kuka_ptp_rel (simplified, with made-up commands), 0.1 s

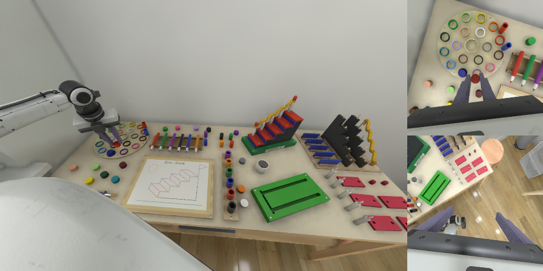R joints 14 110 20 112 -64 105 -137, 329 -419 1107, 16 -5 -99, -26 -97 0, 128. L joints 114 105 -115 107 74 -84 55, 327 591 838, 12 15 -98, 78 -62 0, 26. Torso joints 301. Base. Head 29 43. Camera 143 40 1275, 64 35 -68, 48 -88 0

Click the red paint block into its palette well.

R: PTP_REL {A1 -0.08, A2 0.06, A3 0.03, A4 -0.02, A5 0.02, A6 -0.06, A7 -0.01}
L: PTP_REL {A1 -1.00, A2 -5.05, A3 -0.86, A4 -5.00, A5 2.07, A6 2.25, A7 -0.04}
L: GRIP(0.2)
